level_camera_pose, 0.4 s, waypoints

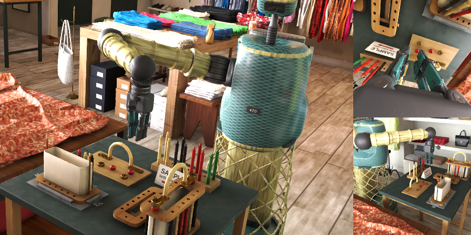R -72 606 1390, 0 100 -1, -84 0 54, 20. Base. Camera 801, 4 36 93, 99 -10 0
R482652598500600499416500554020 B500500500

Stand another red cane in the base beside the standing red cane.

R516654609500600500416501554020
